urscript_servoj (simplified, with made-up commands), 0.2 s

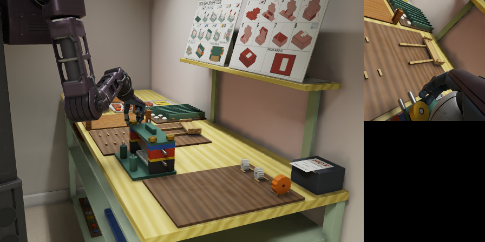R joints 0 12 -35 112 -8 -72 30, 396 -29 138, 0 0 -100, 99 15 0, 42, tips 12 12 104, 20 67 105, 5 66 105, -8 35 50, -19 34 46. Torso joints 931. Base. Camera -361 -1057 486, 68 69 -26, 72 -70 3
servoj([0.0051, 0.2160, -0.6122, 1.9556, -0.1350, -1.2647, 0.5219])
rq_move(122)
set_thumb([0.012, 0.012, 0.104])
set_index([0.020, 0.067, 0.105])
set_middle([0.005, 0.066, 0.105])
set_ring([-0.008, 0.035, 0.050])
set_little([-0.019, 0.034, 0.046])
set_torso([0.931])
set_base([0.000, 0.000, 0.0000])

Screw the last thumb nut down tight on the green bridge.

set_ring([-0.008, 0.034, 0.054])
set_little([-0.017, 0.033, 0.048])
set_base([0.000, 0.000, 0.0002])
